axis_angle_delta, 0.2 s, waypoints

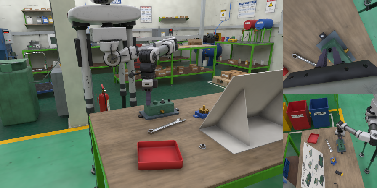R 594 93 73, 0 0 -100, -90 43 0, 19. Base. Camera 1435 -237 414, -90 31 -31, 34 94 -3

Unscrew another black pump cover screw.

position: 0.0 0.0 0.0; rotation: 0.00 0.00 -1.00 30.0
base: 0.0 0.0 0.0
